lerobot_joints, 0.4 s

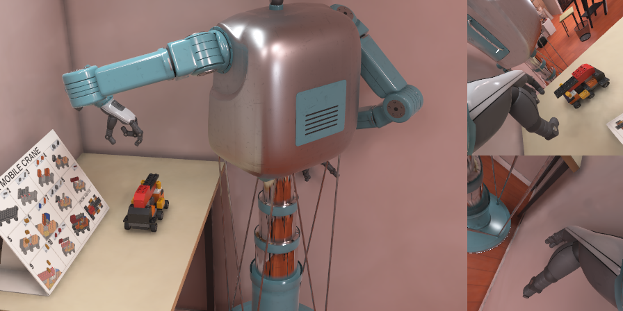R joints -50 14 -4 122 -2 -52 -10, 93 -275 -11, -28 -30 -91, 87 33 -38, 96, tips 15 -12 123, 21 106 124, 4 106 125. L joints 63 69 -77 97 -67 88 68, 321 344 206, 0 0 -100, 71 70 0, 40, tips 14 -9 117, 15 -84 118, 7 -43 74. Torso joints 436. Base. Camera -1194 1030 982, 72 -52 -45, -59 -81 -1
{"right_j1.pos": -50.4, "right_j2.pos": 14.1, "right_j3.pos": -4.3, "right_j4.pos": 122.4, "right_j5.pos": -2.4, "right_j6.pos": -52.0, "right_j7.pos": -10.2, "right_grip.pos": 100, "right_thumb_x.pos": 15.0, "right_thumb_y.pos": -12.0, "right_thumb_z.pos": 123.1, "right_index_x.pos": 21.2, "right_index_y.pos": 105.7, "right_index_z.pos": 124.2, "right_middle_x.pos": 4.0, "right_middle_y.pos": 106.2, "right_middle_z.pos": 125.3, "left_j1.pos": 62.7, "left_j2.pos": 68.8, "left_j3.pos": -77.5, "left_j4.pos": 97.2, "left_j5.pos": -67.3, "left_j6.pos": 88.3, "left_j7.pos": 68.2, "left_grip.pos": 41, "left_thumb_x.pos": 13.9, "left_thumb_y.pos": -8.8, "left_thumb_z.pos": 117.0, "left_index_x.pos": 15.3, "left_index_y.pos": -83.8, "left_index_z.pos": 117.8, "left_middle_x.pos": 6.6, "left_middle_y.pos": -43.3, "left_middle_z.pos": 73.8, "t1.pos": 436.4, "forward.pos": 0.0, "left.pos": 0.0, "turn_left.pos": 0.0}

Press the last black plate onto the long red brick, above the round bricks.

{"right_j1.pos": -50.4, "right_j2.pos": 14.2, "right_j3.pos": -4.3, "right_j4.pos": 122.4, "right_j5.pos": -2.4, "right_j6.pos": -52.0, "right_j7.pos": -10.2, "right_grip.pos": 100, "right_thumb_x.pos": 15.0, "right_thumb_y.pos": -11.9, "right_thumb_z.pos": 123.1, "right_index_x.pos": 21.2, "right_index_y.pos": 105.6, "right_index_z.pos": 124.3, "right_middle_x.pos": 4.0, "right_middle_y.pos": 106.1, "right_middle_z.pos": 125.3, "left_j1.pos": 62.9, "left_j2.pos": 68.5, "left_j3.pos": -77.4, "left_j4.pos": 96.6, "left_j5.pos": -67.4, "left_j6.pos": 88.7, "left_j7.pos": 68.3, "left_grip.pos": 43, "left_thumb_x.pos": 15.2, "left_thumb_y.pos": -8.1, "left_thumb_z.pos": 117.8, "left_index_x.pos": 15.3, "left_index_y.pos": -85.0, "left_index_z.pos": 118.6, "left_middle_x.pos": 6.5, "left_middle_y.pos": -43.4, "left_middle_z.pos": 73.1, "t1.pos": 436.4, "forward.pos": -0.1, "left.pos": 0.0, "turn_left.pos": 0.0}
